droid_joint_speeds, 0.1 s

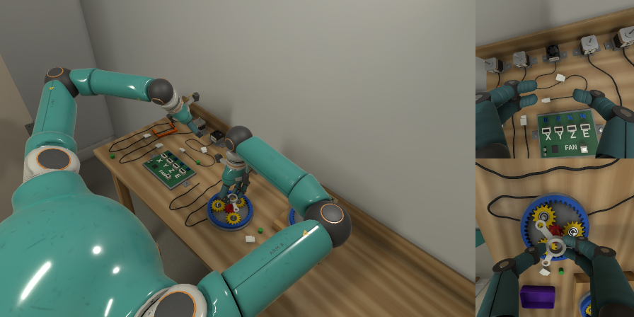R joints 119 44 -75 102 97 -90 85, 464 -10 80, 1 1 -100, 100 0 1, 24, tips 0 -21 145, 12 20 146, -12 20 146. L joints 101 89 -58 123 -108 79 -42, 557 275 145, 55 4 -83, -19 -97 -17, 49, tips 0 34 130, 12 -32 131, -12 -32 131. Torso joints 366. Base. Camera 11 -365 782, 58 45 -68, 67 -73 9

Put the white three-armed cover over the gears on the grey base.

[0.02, -0.07, -0.03, -0.04, 0.00, -0.03, 0.07, 0.93, 0.000, 0.000, 0.000, 0.000, 0.000, 0.000, 0.000, 0.000, 0.000, 0.00, 0.00, 0.00, 0.00, 0.00, 0.00, 0.00, 0.61, 0.000, 0.000, 0.000, 0.000, 0.000, 0.000, 0.000, 0.000, 0.000, 0.000, 0.000, 0.000, 0.00]
